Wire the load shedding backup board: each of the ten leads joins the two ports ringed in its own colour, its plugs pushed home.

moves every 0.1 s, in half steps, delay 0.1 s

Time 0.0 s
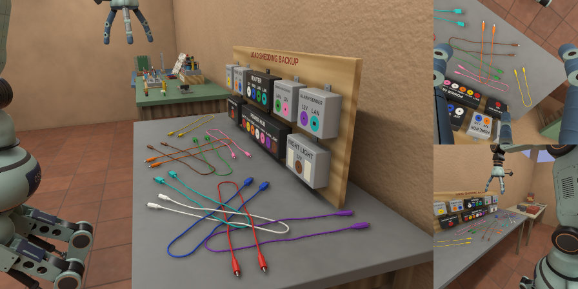C521 R428505505500600500470500595142t500418647i571541647m429541647e342452491

hold
B505500499
B517500497
B532500494
B545499492
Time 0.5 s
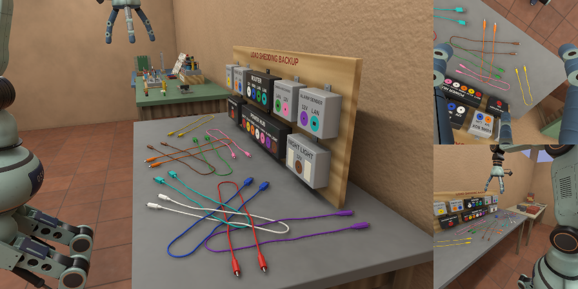C521 R432504505500600500470500595142t500418647i571541647m429541647e345452492

B552499491
B555499490
B551500490
B541500492
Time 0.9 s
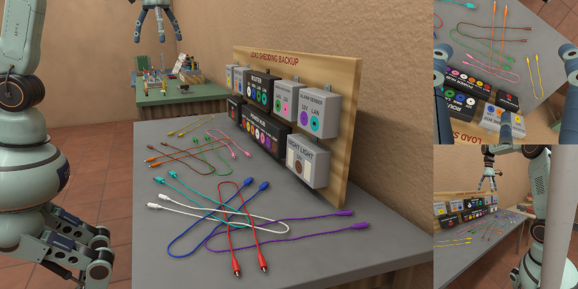C521 R455505509500600500473500596142t500418647i571541647m429541647e366452498

B527500495
B512500498
hold
hold
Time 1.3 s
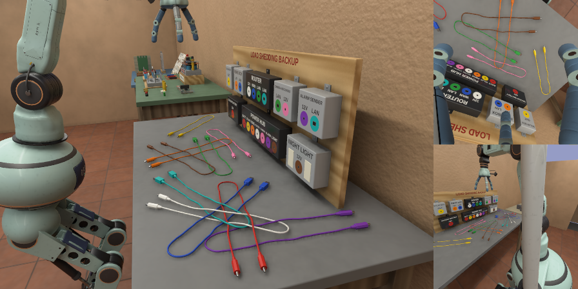C521 R466505510499600500474500597142t500418647i571541647m429541647e379452501

hold
hold
hold
hold
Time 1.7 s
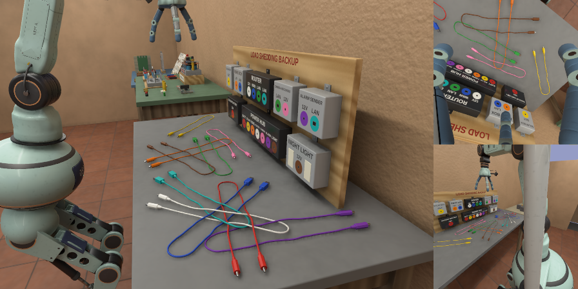C521 R465505510500600500474500597142t500418647i571541647m429541647e378452501

hold
hold
hold
hold
hold
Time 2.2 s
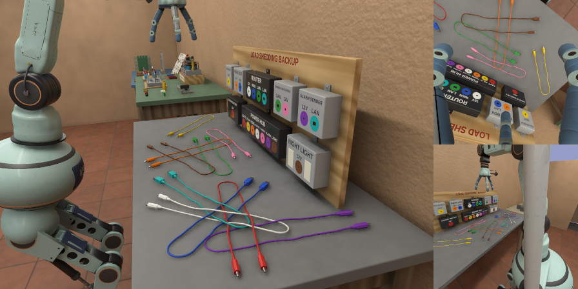C521 R465505510500600500474500597142t500418647i571541647m429541647e378452501

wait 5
R504508501498498499500t500511500i491495500m509495500
R509518502496498499500t500512500i490494500m510494500
R512524501494498498500t500511500i491495500m509495500
R513526500492496497500t500507499i491495499m509495499
R516530499492496497500t500506500i491495500m509495500
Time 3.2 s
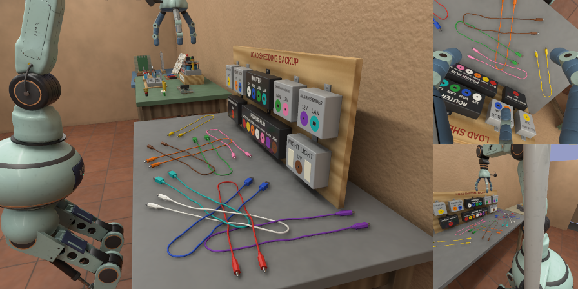C521 R467509510501600497472504596123t500431647i560535647m440535647e380452502

R517534500492494497500t500505500i491495500m509495500
R519536502491494496500t500506500i490494500m510494500
R520540500489494494500t500507500i490494500m510494500
R523546500489494494500t500508500i490494500m510494500
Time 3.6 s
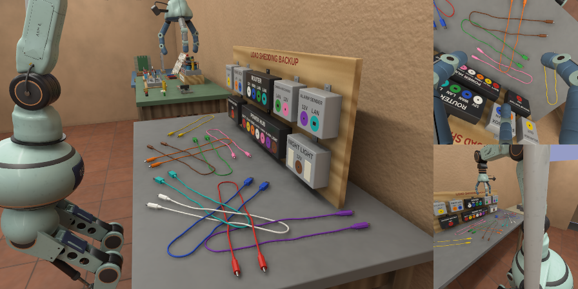C521 R470515510503600491469510595103t500437647i550529647m450529647e381453502

R524548501489492494500t500508500i490494498m510494498
R524550501488492493500t500508500i490494494m510494494
R524550501488492493500t500508500i490494490m510494490
R524552501488492493500t500508500i489494488m511494488
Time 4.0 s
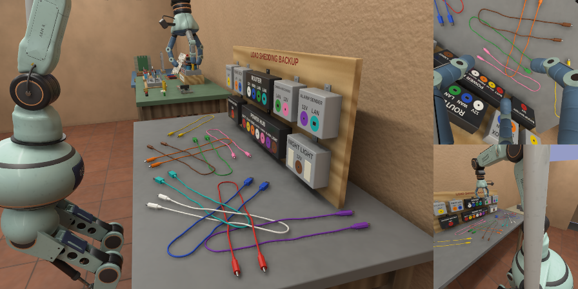C521 R475526510508598483464519591076t500447647i537521645m463521645e385455504

R526554499488492493500t500512494i490494491m510494491
R527552500488492493500t500512490i490495495m510495495
R527552500488492493500t500512488i491495499m509495499
R527552500488492493500t500511491i495497500m505497500
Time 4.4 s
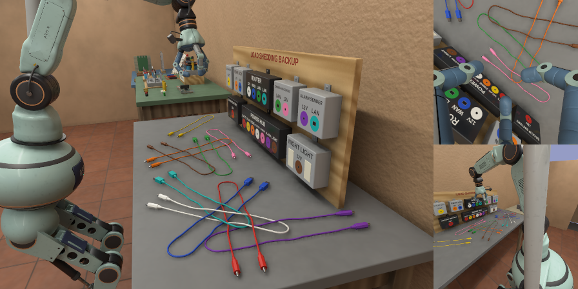C521 R482539510514595473459531586044t500463639i523513633m477513633e391458507

R527550500489492492500t500509495i497498500m503498500
R528550503489492492500t500507498
R529550501490492493500t500505500
R530550500489492494500t500505500
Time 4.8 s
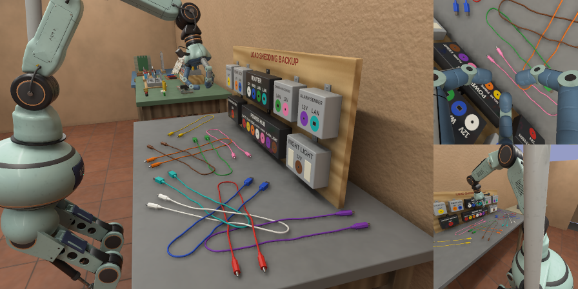C521 R488550510521592466456540580031t500474633i519511633m481511633e397462509

R532550501489492494500t500503500
R533548502490492493500t500504498i497498498m503498498
R533546502490492493500t500500499i499500500m501500500
R535546503490492493500t500501500
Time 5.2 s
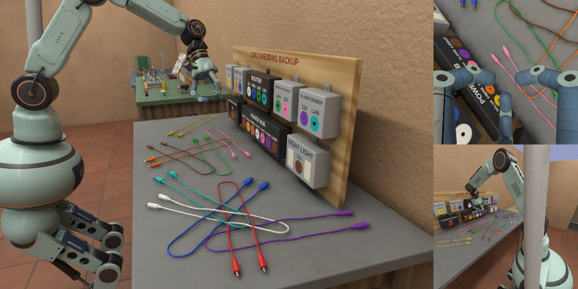C521 R496561510527588460453548574025t500479632i518510632m482510632e404468512

R536546505490494493500
R536544505489494492500i501500500
R536542505489492492500m499500500
R535540503490492493500
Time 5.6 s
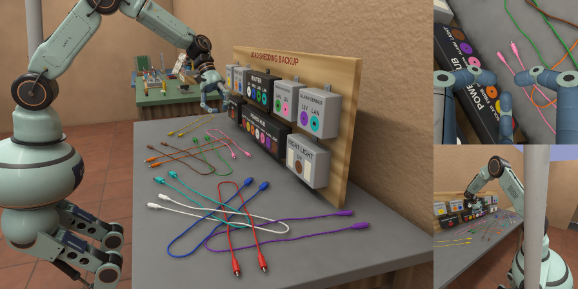C521 R503570510532583455453555569026t500479632i518511632m482511633e410473515

R534538505490494493500
R531536505492494494500
R529532504493494492500
R527530500495496494500
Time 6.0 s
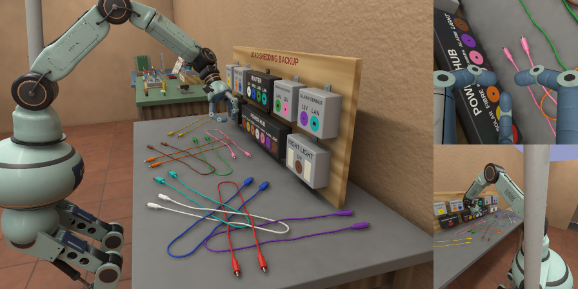C521 R510578511538579451452562562026t500479632i518510632m481511633e417481518

R524528498495498496500
R519528494495500496500
R518524493497500498500
R514520491
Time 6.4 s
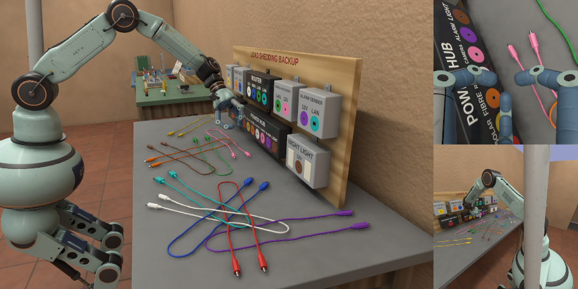C521 R516585510542575449453566559026t500479632i518510632m481511633e422488520

R511518488498500499500
R507514490498502499500
R506512492
hold
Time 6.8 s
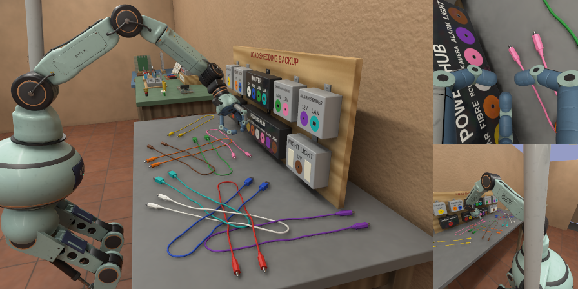C521 R518589508542574448454567558026t500479632i518510632m481511633e424491519

R502502497
hold
R500500500
R501504498
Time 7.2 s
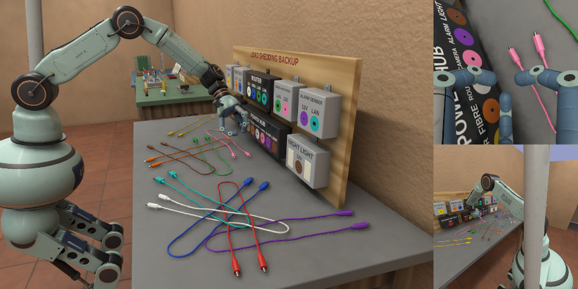C521 R519589508542574448454567558026t500479632i518510632m481511633e424492519

R506522489
R512540477
R516550472
R515550474
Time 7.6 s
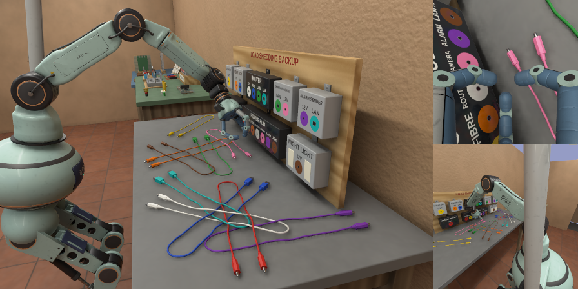C521 R520594505542574448454567558026t500479632i518510632m481511633e426495518

R514544478
R513534482
R508524489
R505516494
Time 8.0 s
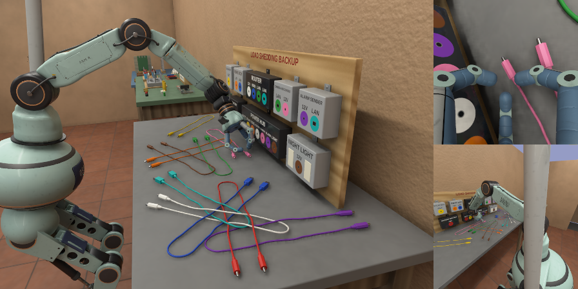C521 R523603500542574448454567558026t500479632i518510632m481511633e431502517

R502508497
Ri500501501
hold
hold
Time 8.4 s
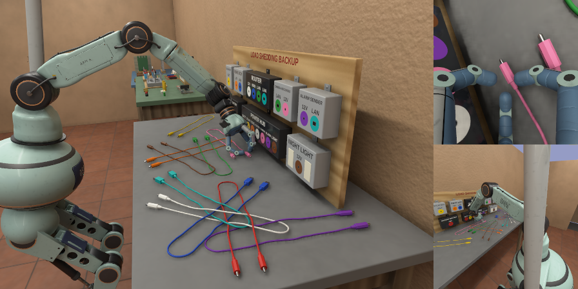C521 R524605499542574448454567558026t500479632i518510632m481510632e431504516

R498504499t500505500i496498500m504498500
R497506498
R497506498i496498500m504498500
R497506498t500504500i496499500m505498500
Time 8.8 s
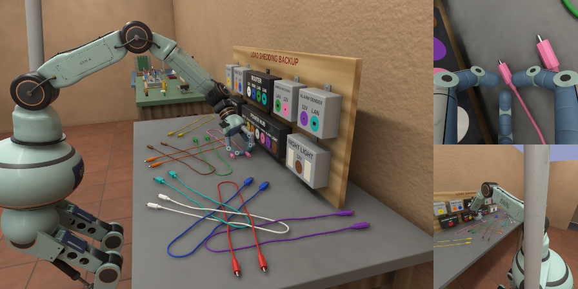C521 R523606499542574448454567558018t500483632i515508632m484508632e431503516

Ri496499500
Rt500504500i496499500m505499500
Rt500504500i496499501m505499500
Rt500504500i496499501m505499500
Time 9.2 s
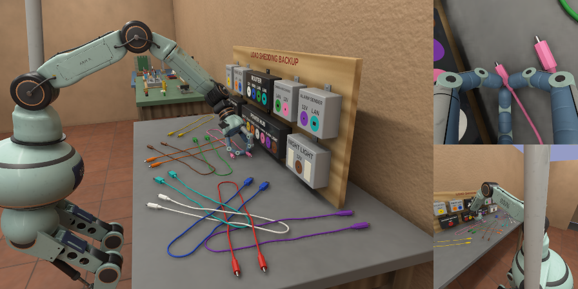C521 R523606499542574448454567558009t500487632i511505632m488505632e431503516

Rt500504500i498500500m501501500
Rt500502500i500502500
Rt500501498i496499497m504499497
Rt500502498i494497496m506497496
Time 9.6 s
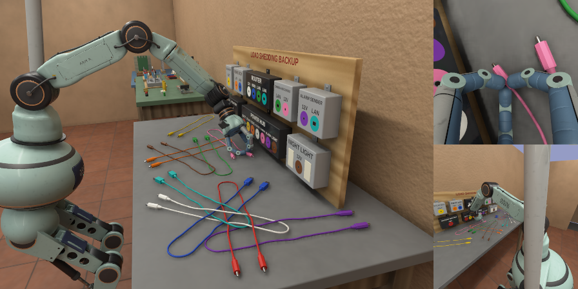C521 R523606499542574448454567558006t500490633i510505633m489506633e431503516

R500496500
R501486498i494498497
R501472498
R500464500t500501500
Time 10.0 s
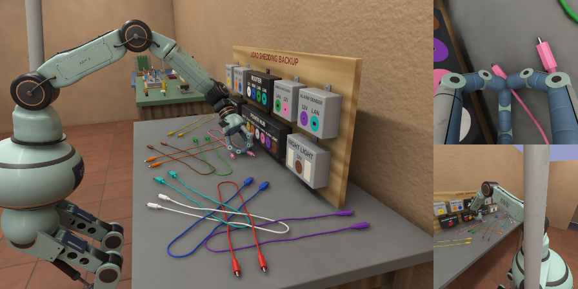C521 R523604499542574448454567558003t500492631i509504632m490504632e431502516

R499476502499500502500
hold
hold
hold
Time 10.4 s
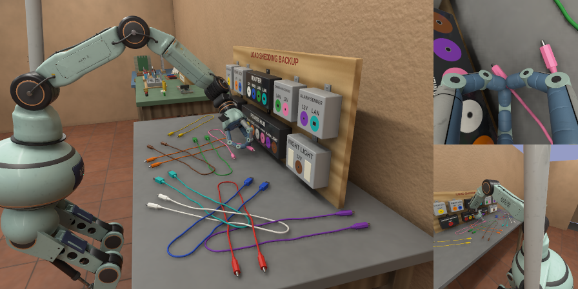C521 R523600499541574447454567558003t500492631i509504633m490504632e430500516

R500478497500500497500t500502499i494498496m507498496
R499456492501496496500t500504497i491496493m510496493
R491448476502486497500t500505497i489495492m511495493
R484450458503476500500
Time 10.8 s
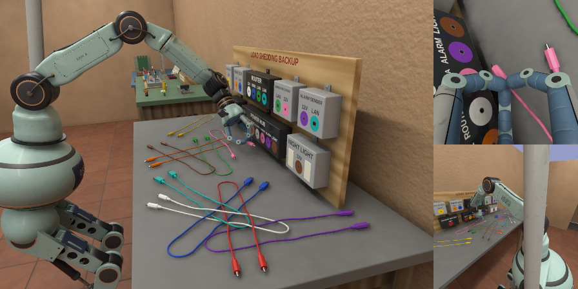C521 R523594498544574449453568557002t500493630i509504633m490504632e428496515

R477454443502468501500
R473458432502460501500t500504498
R474458431503458500500m511495492
R478452429501458498500
